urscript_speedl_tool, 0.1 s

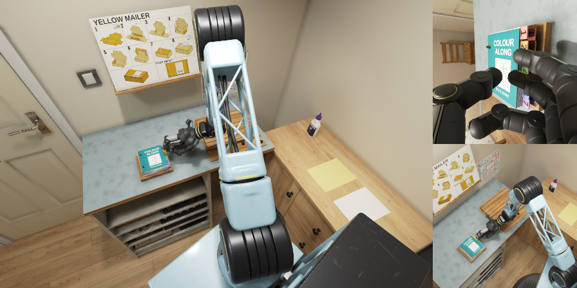R -239 802 670, -85 52 -5, 50 85 18, 7, tips 0 -16 175, 30 19 178, 0 14 176, -30 -25 119. Camera 906, 0 76 65, 100 0 0

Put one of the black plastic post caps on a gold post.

speedl(in_tool([0.026, 0.034, -0.123, -0.11, -0.03, -0.70]), a=5)
rq_move(243)
set_thumb([0.000, 0.000, 0.000])
set_index([0.000, 0.000, 0.000])
set_middle([0.000, 0.003, 0.016])
set_ring([0.000, 0.000, 0.000])
